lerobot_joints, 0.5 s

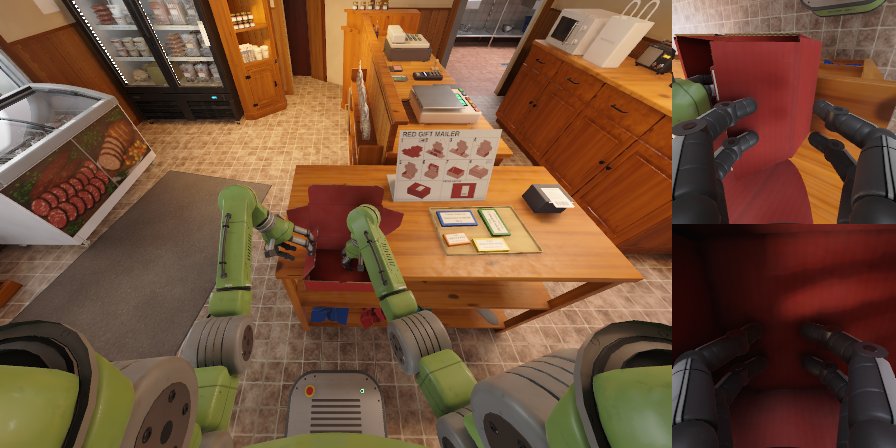R joints -16 -10 62 48 43 -125 -28, 495 -78 876, 0 -1 -100, 3 100 -1, 35, tips 19 -28 146, 18 23 145, -18 25 145, -18 -26 145. L joints 5 -21 83 46 86 -141 -31, 482 112 992, -1 -49 -87, 2 87 -49, 52, tips 18 34 146, 18 -33 146, -18 -34 146, -18 34 146. Torso joints 763. Base. Head 0 52. Camera 105 1 1603, 62 0 -78, 0 -100 0
{"right_j1.pos": -16.3, "right_j2.pos": -10.1, "right_j3.pos": 62.0, "right_j4.pos": 48.3, "right_j5.pos": 43.2, "right_j6.pos": -124.9, "right_j7.pos": -28.1, "right_grip.pos": 28, "right_thumb_x.pos": 18.8, "right_thumb_y.pos": -27.6, "right_thumb_z.pos": 145.6, "right_index_x.pos": 18.4, "right_index_y.pos": 23.2, "right_index_z.pos": 144.8, "right_middle_x.pos": -18.4, "right_middle_y.pos": 25.0, "right_middle_z.pos": 144.8, "right_ring_x.pos": -18.4, "right_ring_y.pos": -26.3, "right_ring_z.pos": 145.2, "left_j1.pos": 5.1, "left_j2.pos": -20.8, "left_j3.pos": 83.3, "left_j4.pos": 46.5, "left_j5.pos": 85.8, "left_j6.pos": -141.3, "left_j7.pos": -31.0, "left_grip.pos": 41, "left_thumb_x.pos": 18.1, "left_thumb_y.pos": 34.4, "left_thumb_z.pos": 146.2, "left_index_x.pos": 18.4, "left_index_y.pos": -33.2, "left_index_z.pos": 146.1, "left_middle_x.pos": -18.4, "left_middle_y.pos": -33.8, "left_middle_z.pos": 146.1, "left_ring_x.pos": -18.4, "left_ring_y.pos": 34.1, "left_ring_z.pos": 146.4, "t1.pos": 762.9, "forward.pos": 0.0, "left.pos": 0.0, "turn_left.pos": 0.0, "pan.pos": 0.0, "tilt.pos": 51.7}

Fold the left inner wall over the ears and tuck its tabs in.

{"right_j1.pos": -16.2, "right_j2.pos": -10.0, "right_j3.pos": 60.9, "right_j4.pos": 48.3, "right_j5.pos": 42.9, "right_j6.pos": -123.7, "right_j7.pos": -28.8, "right_grip.pos": 34, "right_thumb_x.pos": 18.8, "right_thumb_y.pos": -29.8, "right_thumb_z.pos": 146.5, "right_index_x.pos": 18.4, "right_index_y.pos": 29.4, "right_index_z.pos": 146.7, "right_middle_x.pos": -18.4, "right_middle_y.pos": 28.8, "right_middle_z.pos": 146.8, "right_ring_x.pos": -18.4, "right_ring_y.pos": -28.9, "right_ring_z.pos": 146.1, "left_j1.pos": -3.3, "left_j2.pos": -20.2, "left_j3.pos": 78.7, "left_j4.pos": 50.8, "left_j5.pos": 73.3, "left_j6.pos": -136.4, "left_j7.pos": -29.7, "left_grip.pos": 43, "left_thumb_x.pos": 18.1, "left_thumb_y.pos": 34.4, "left_thumb_z.pos": 146.2, "left_index_x.pos": 18.4, "left_index_y.pos": -36.2, "left_index_z.pos": 147.1, "left_middle_x.pos": -18.4, "left_middle_y.pos": -34.6, "left_middle_z.pos": 146.0, "left_ring_x.pos": -18.4, "left_ring_y.pos": 34.8, "left_ring_z.pos": 146.3, "t1.pos": 762.1, "forward.pos": 0.1, "left.pos": 0.0, "turn_left.pos": 0.0, "pan.pos": 0.0, "tilt.pos": 51.7}
